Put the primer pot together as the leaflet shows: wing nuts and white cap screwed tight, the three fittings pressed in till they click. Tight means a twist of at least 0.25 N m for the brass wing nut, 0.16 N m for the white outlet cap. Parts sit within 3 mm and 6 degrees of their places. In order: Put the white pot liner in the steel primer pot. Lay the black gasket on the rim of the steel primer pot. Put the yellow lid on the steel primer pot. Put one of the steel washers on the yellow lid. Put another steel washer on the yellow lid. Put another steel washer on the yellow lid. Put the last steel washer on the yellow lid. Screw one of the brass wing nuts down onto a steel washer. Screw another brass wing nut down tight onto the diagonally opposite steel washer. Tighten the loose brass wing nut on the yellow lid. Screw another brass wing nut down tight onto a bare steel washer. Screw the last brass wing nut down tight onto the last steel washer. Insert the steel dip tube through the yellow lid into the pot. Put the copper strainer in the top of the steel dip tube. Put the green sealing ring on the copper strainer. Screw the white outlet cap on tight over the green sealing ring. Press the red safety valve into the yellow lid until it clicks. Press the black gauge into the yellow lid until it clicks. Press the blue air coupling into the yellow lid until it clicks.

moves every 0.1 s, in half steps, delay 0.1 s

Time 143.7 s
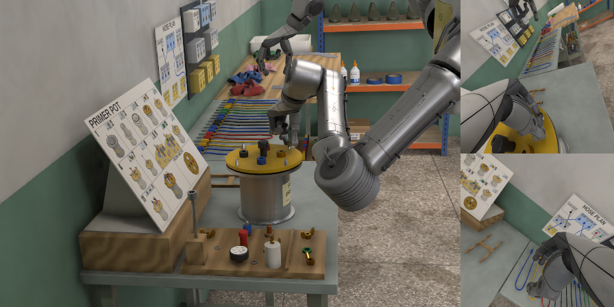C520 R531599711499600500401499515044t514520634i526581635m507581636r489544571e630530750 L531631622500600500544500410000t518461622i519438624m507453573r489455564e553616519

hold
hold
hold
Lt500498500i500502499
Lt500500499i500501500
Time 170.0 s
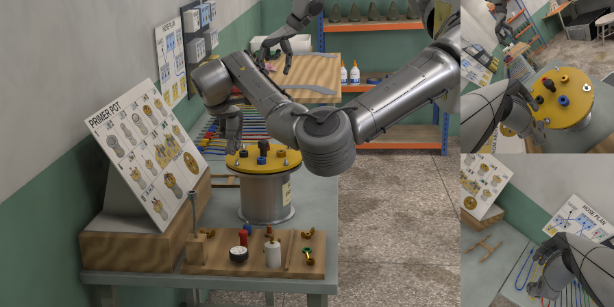C520 R531599711500600500401500515044t514520634i526581635m507581636r489544571e630530750 L496624596500600500476500403015t516470626i517425630m507453580r489457571e541591507

Lt494534504i500472502
Li501484499
Li501491498
Lt499504499
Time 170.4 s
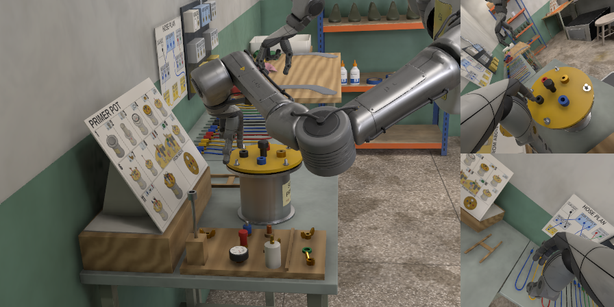C520 R531599711500600500401500515044t514520634i526581635m507581636r489544571e630530750 L496624596500600500476500403069t509507634i516390635m507453580r489457571e541591507

hold
hold
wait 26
L504488494t501497501i500504501
L509478490t501494501i500509502
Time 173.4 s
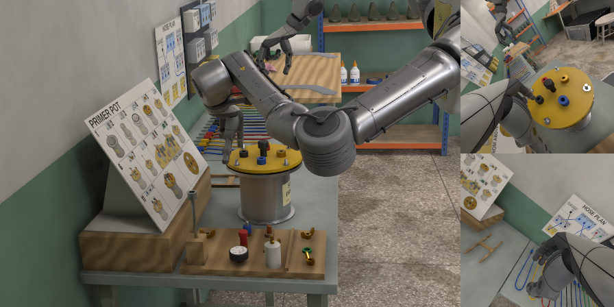C520 R531599711500600500401500515044t514520634i526581635m507581636r489544571e630530750 L496624596500600500476500403074t509510633i516387634m507453580r489457571e541591507

L513476487t502491500i500512501
L519480483t502490500i500512500
L525486475t502490500i500511500
L532488470t502490500i500510500
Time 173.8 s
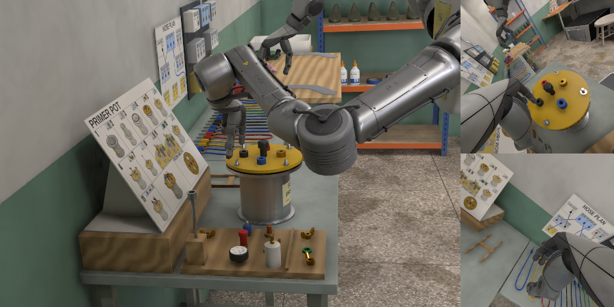C520 R531599711500600500401500515044t514520634i526581635m507581636r489544571e630530750 L498620594500600500476500403058t510501634i517401635m507453580r489457571e542589504

L540492462t502489500i500511500
L544496458t502489500i500511500
L544502456t502489500i500511500
L544508456t502490500i500511500
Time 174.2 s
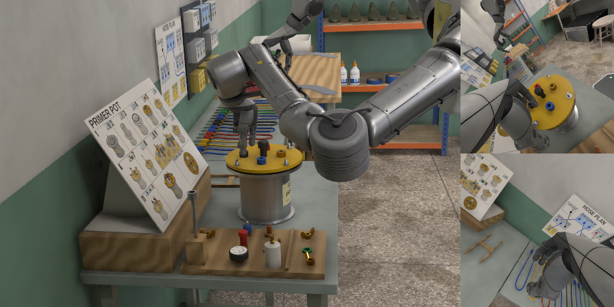C520 R531599711500600500401500515044t514520634i526581635m507581636r489544571e630530750 L506619587499600500476500403038t512488634i517414635m507453580r489457571e547589495

L544514458t502492500i500511500
L542518460t501493500i500505500
L540522462t501493500i499504500
L538526464t500499500i500505499
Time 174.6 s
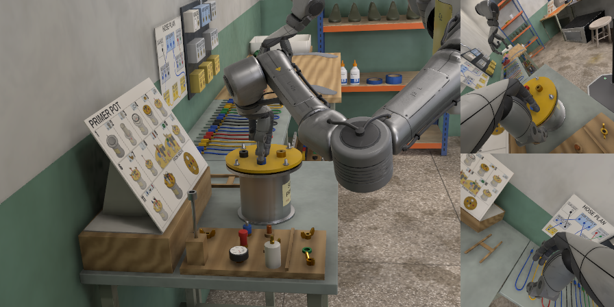C520 R531599711499600500401500515044t514520634i526581635m507581636r489544571e630530750 L515621578499600500476500403021t514477634i517426636m507453580r489457571e554591485

L536530468t501489498i502516496m500500498r500499498
L536536470t500500501i500501500m499500500r500500501
L536542472t500498501i499496501r500500501
L533548474t500494499i500502500m499500500r499500500
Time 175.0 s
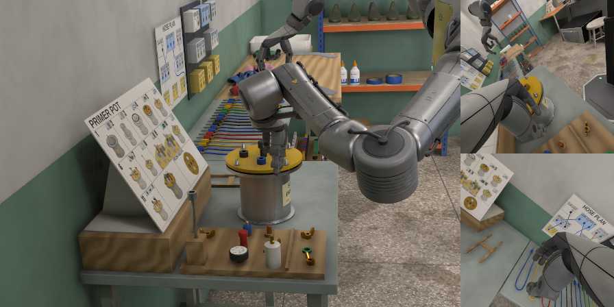C520 R531599711499600500401500515044t514520634i526581635m507581636r489544571e630530750 L523628571500600500476500403008t515469633i518437633m507453579r489456570e563593477

L533556476t500499500i499496501m500500501r500500501
L535562478
L535570480i499494501r500500501
L531574482
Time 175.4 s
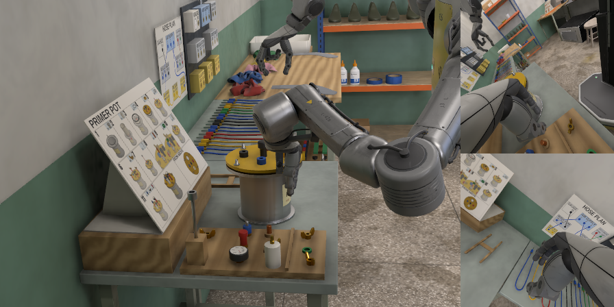C520 R531599711500600500401500515044t514520634i526581635m507581636r489544571e630530750 L530640566500600500476500403011t515469634i516430635m507453580r489457572e571597472

L527570483
L519560489
L512548495
L506536496500500500500
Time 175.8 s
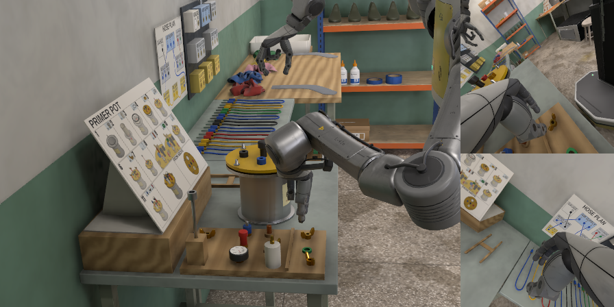C520 R531599711499600500401499515044t514520634i526581635m507581636r489544571e630530750 L535655563500600500476500403013t515470634i516429636m507453581r489457572e579603471

L504520496
hold
hold
hold
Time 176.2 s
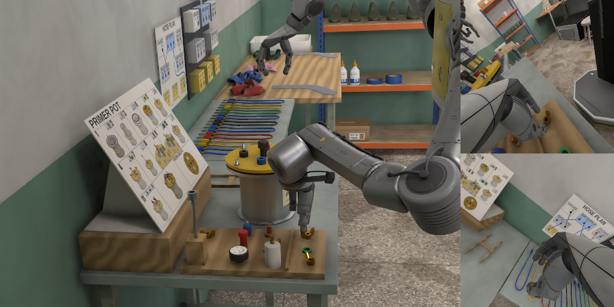C520 R531599711500600500401500515044t514520634i526581635m507581636r489544571e630530750 L536660563500600500476500403013t515470634i516429636m507453581r489457572e581605471

L506504498
L508514498
L508520498
L506522498
L504520498
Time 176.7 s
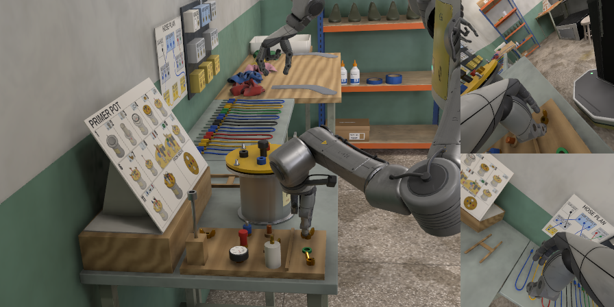C520 R531599711500600500401500515044t514520634i526581635m507581636r489544571e630530750 L537663563500600500476500403013t515470634i516429636m507453581r489457572e582606471

L502514498
hold
L502500500
Lt500498500i500502500
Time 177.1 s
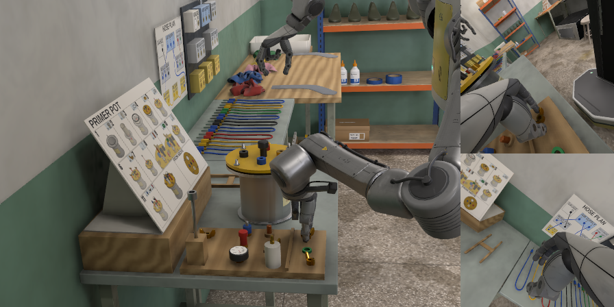C520 R531599711500600500401500515044t514520634i526581635m507581636r489544571e630530750 L537666563500600500476500403013t515470634i516429636m507453581r489457572e583607472

Lt501494500i500505500
Li500505500
Lt501495500i501506500
Lt501496500i501506500
Lt501496500i501506500
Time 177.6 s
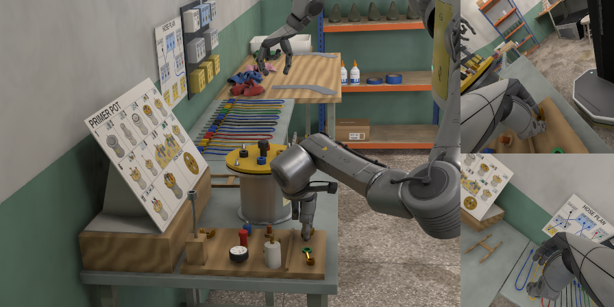C520 R531599711500600500401500515044t514520634i526581635m507581636r489544571e630530750 L537666563500600500476500403005t516465634i517434636m507453581r489457572e583608472

Lt500496498i500505498m500500499r500500499
Lt501490497i502511496m500500497r500500497
Lt502483494i503516493m500500496
Lt502482494r500500497
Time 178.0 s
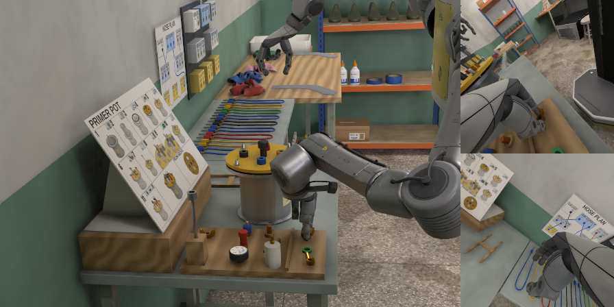C520 R531599711500600500401500515044t514520634i526581635m507581636r489544571e630530750 L537666563500600500476500403003t516464634i517436636m507453580r489457571e583608472

Lt502482494i502516494m500500497r500500497
Lt502482494m500500497r500500497
Lt502483494m500500497r500500497
Lt502483494m500500497r500499497
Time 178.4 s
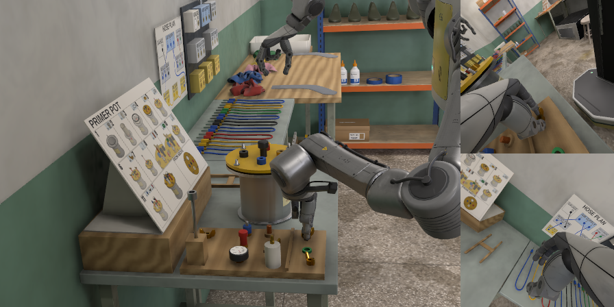C520 R531599711500600500401500515044t514520634i526581635m507581636r489544571e630530750 L537666563500600500476500403002t516463634i517437635m507453575r489457567e583608472

Lt502483494m500500497r500499497
L502496498t502484495m500500497r500499497
L502484498t502484495m500500497r500499497
L500470500500498500500t502484495m500500497
